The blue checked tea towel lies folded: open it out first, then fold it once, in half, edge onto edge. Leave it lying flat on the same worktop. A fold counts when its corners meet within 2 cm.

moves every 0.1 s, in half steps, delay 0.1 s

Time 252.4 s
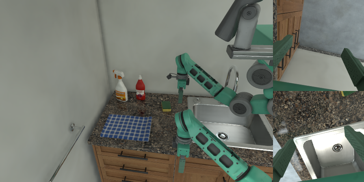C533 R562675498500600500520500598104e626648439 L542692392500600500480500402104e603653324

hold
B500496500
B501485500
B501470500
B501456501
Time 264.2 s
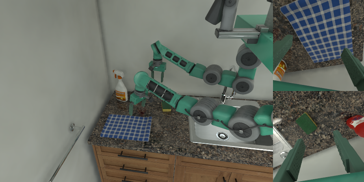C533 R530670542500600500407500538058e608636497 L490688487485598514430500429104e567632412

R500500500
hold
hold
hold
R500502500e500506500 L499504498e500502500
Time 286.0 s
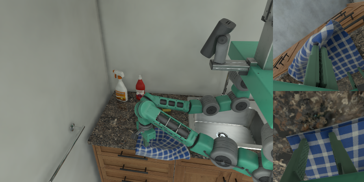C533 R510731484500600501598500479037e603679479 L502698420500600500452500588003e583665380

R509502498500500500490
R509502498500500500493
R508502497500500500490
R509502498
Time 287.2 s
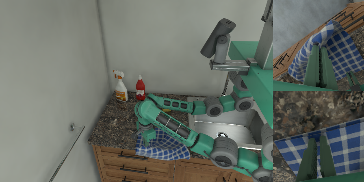C533 R515732483500600500598500479001e609681479 L502698420500600500452500588003e583665380

hold
hold
hold
hold
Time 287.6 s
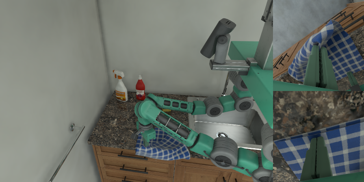C533 R515732483500600500598500479000e609681479 L502698420500600500452500588003e583665380

R500494500499498498540
R497486500499498498540
R490482503500498500540
R485486504500500500540
R482494503500500500540
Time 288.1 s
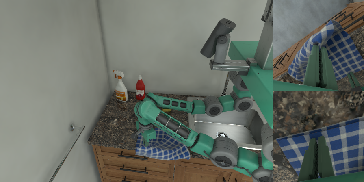C533 R514729483500600500598500481012e607680479 L502698420500600500452500588003e583665380

R480498503500500500540
R480500503500500500532
R481498502
R487500503
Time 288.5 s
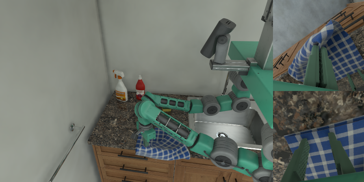C533 R510729484501600500598499480048e603679480 L502698420500600500452500588003e583665380

R490500503
R494500502
hold
hold
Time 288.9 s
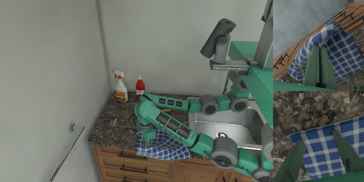C533 R508729484501600500598499480058e601678480 L502698420500600500452500588003e583665380

hold
R500502500
hold
R500504500498500501500
R497504500
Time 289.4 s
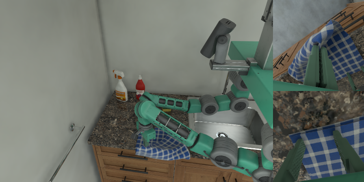C533 R508729484500600500598500480058e602678480 L502698420500600500452500588003e583665380

R500506500
R500506500
R500506500
R500506500
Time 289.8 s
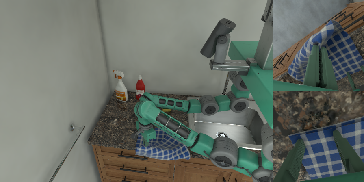C533 R508730484500600499598500480058e602679480 L502698420500600500452500588003e583665380

R500500500
hold
hold
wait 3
R503502500503500500496
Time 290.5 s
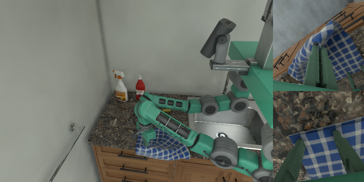C533 R508730484500600499598500480058e602679480 L502698420500600500452500588003e583665380

R504502499503502500492
R506502498
R506502498500500500490
R506502498
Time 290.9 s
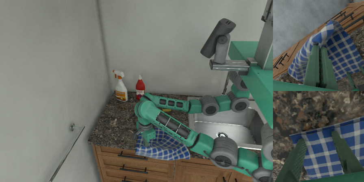C533 R509730484500600501598500479049e602679480 L502698420500600500452500588003e583665380

R504502499500500500493
R504502499
R506502498500500500492
R507502500
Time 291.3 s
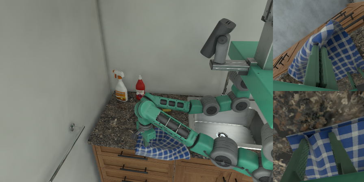C533 R510730484500600501598501480036e604680479 L502698420500600500452500588003e583665380

R509504498500500500492
R507502500
R509502498499500498490
R509502498
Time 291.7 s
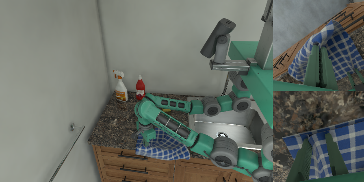C533 R511731483500600500598500480024e605680479 L502698420500600500452500588003e583665380

R509502498500500500490
R509500498501500502491
R510502497500500500484
R513504497
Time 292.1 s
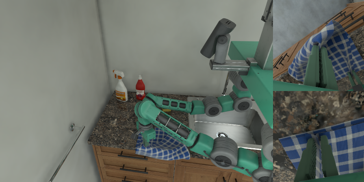C533 R513731483500600500598500480007e607681479 L502698420500600500452500588003e583665380

R512504499
R507502500
hold
hold
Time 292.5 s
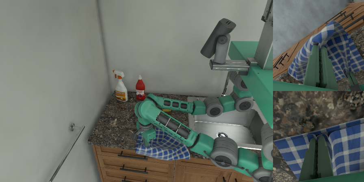C533 R515732483500600500598500480003e609682479 L502698420500600500452500588003e583665380

R500500500
hold
R500490500 L498494501500502500500
R497472500 L498482504500508500500
R492446503 L493468508501516502500
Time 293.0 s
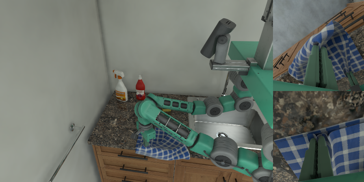C533 R515730483500600500598500480003e608681479 L502697420500600500454500589003e582664380

R486424508500500503500 L486456511500524503500
R478408517501500504500 L480452513501532504500e481478512
R468408524500500507500 L473454513502536509500e480486513
R464412528500500507500e482476506 L470462513501536512500e485488509
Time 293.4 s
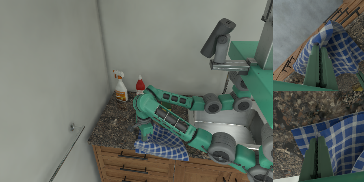C533 R511713486497600500598503480003e604674480 L498688422497600501473499596003e579659382

R463414531502500509500 L468462514503536513500
R462414532502500509500 L468462514503536513500
R460412530502500509500 L467458513503538513500
R463416531501500512500 L469460512501538512500
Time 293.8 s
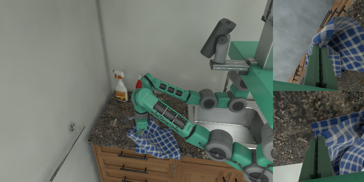C533 R504698491492600501598508480003e599669482 L493681425490599503495496600003e577657383

R464416532501500512500 L470458513501536512500
R468420537504500512500 L468454517501534514500
R471422545505500514500e485458514 L466448518499534518500e491492505
R476428551506500518500 L466444521497534520500
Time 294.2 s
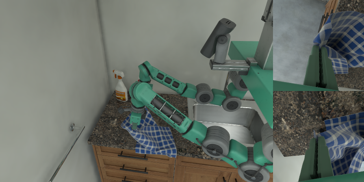C533 R497681498484599503597517480003e593660484 L486672428482598507521496598003e574653385

R479428551506500518500e500490510 L467442523496532521500e489472511
R477428553506500518500 L465440524496532521500
R476426551508500517500 L466438521497532522500
R477426553508500517500 L466440521499532521500
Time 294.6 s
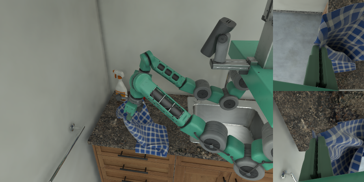C533 R493666508472596507594529481003e591655488 L479660432470595510543503590003e571648387

R479428551507500520500 L467438523497532520500
R480428553507500520500 L467438523496532521500
R479426554507500520500 L467436526497532522500
R477424553506502518500 L467438526497532522500
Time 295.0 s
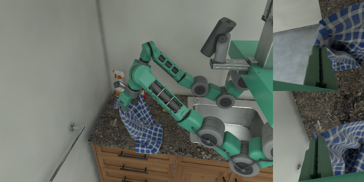C533 R488650520459590512589543483003e587649493 L472647437459589517562514577003e568642389

R476424551506502518500 L467436526497532522500
R476426551509500518500 L465436524495530524500
R473426551510500520500 L465434524494526525500
R471424548510500523500 L464430525493524528500
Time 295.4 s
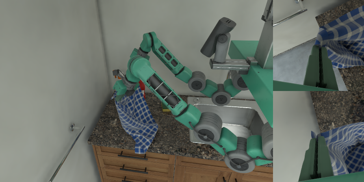C533 R483635531448584517583554485003e584644497 L465634442449583524574527562003e564637391

R468422547510502523500 L462426526492524529500
R467424546511502521500 L464426525490522530500
R467422546513502523500 L464424525492522532500
R467422546513502523500 L462424526492522532500
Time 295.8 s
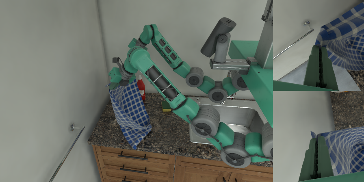C533 R476620540437574523574567489003e581638501 L458619448437573528575546548003e562631394

R467422546513500523500 L462422526492522532500
R467420546513500523500 L464422528492522532500
R467422546513502523500 L465424527492522532500
R468420544513502523500 L465424527490522530500
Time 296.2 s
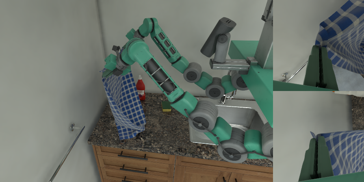C533 R471606548427562529564577494003e579633504 L451605453429562533570562535003e560627395

R467420543510502523500 L464422525492520532500
R468416540511500524500 L464418525491518534500
R468416534512500526500 L465418524491514534500
R468414530515502526500 L466414521492512536500
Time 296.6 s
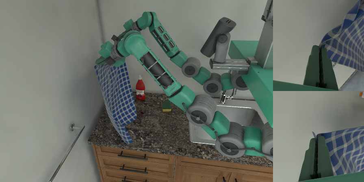C533 R463587557418546534549587501003e576625508 L443587458421546540556580520003e557618397

R466412528514502527500 L465412520494512535500
R470422523513502523500 L468422517494510532500
R478442517509500518500 L477438513497506525500
R487464510506500511500 L487466510498504517500
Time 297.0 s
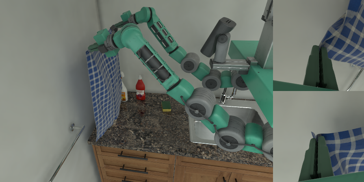C533 R458573562413531538536593507003e575619509 L437573462416532543541590513003e556612397

R495484504502500506500e504488499 L495484504
hold
R500502500
hold
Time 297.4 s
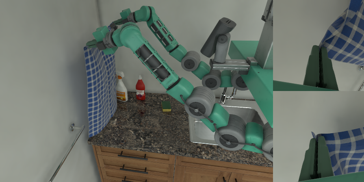C533 R457570562412527538533594508003e576617509 L436570462415527544536592512003e555611398

hold
hold
hold
hold
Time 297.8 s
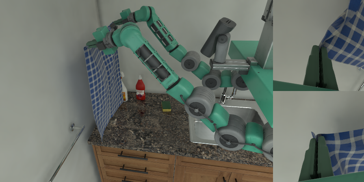C533 R457570562412527538533594508003e576617509 L436570462415527544536592512003e555611398

hold
hold
hold
hold
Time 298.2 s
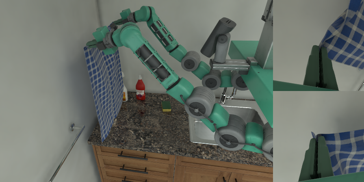C533 R457570562412527538533594508003e576617509 L436570462415528544536592512003e555611398

hold
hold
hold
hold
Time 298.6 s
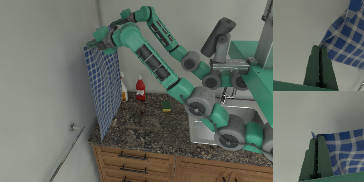C533 R457570562412527538533594508003e576617509 L436570462415528544536592512003e555611398

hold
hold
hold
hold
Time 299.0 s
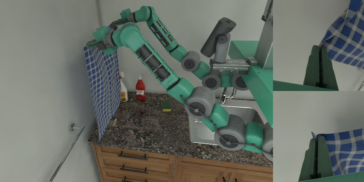C533 R457570562412527538533594508003e576617509 L436570462415528544536592512003e555611398

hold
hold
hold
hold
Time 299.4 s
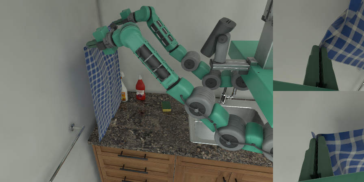C533 R457570562412527538533594508003e576617509 L436570462415528544536592512003e555611398

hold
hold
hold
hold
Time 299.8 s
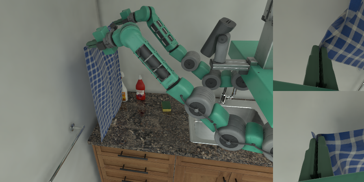C533 R457570562412527538533594508003e576617509 L436570462415528544536592512003e555611398

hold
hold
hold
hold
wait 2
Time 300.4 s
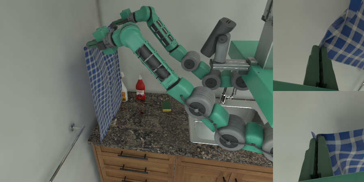C533 R457570562412527538533594508003e576617509 L436570462415528544536592512003e555611398

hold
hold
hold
R503502500 L502500499
R518508497500500497500 L518506497499500496500
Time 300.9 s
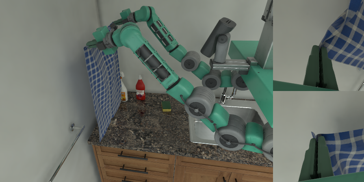C533 R457570562412527538533594508003e576617509 L436570462415528544536592512003e555611398

R537518492498502494500 L538516491500502493500
R565534486494504489500 L565532486499502488500
R585550483492506486500 L584552481497504482500
R594562481492506486500 L594562481497504480500
